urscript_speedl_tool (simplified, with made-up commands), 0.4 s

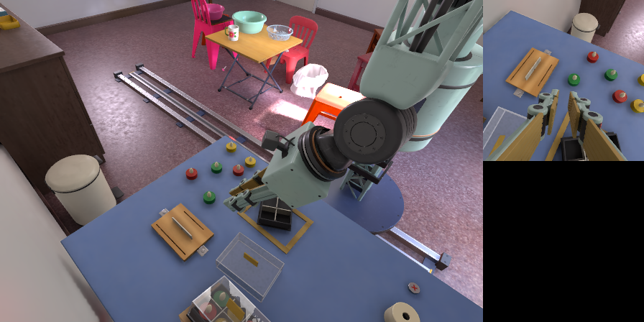R 18 498 359, -52 82 23, 40 0 92, 20. Camera 588, 4 72 69, 100 -6 0

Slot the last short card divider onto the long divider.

speedl(in_tool([0.134, -0.128, 0.105, -0.30, 0.00, 0.42]), a=5)
rq_move(226)
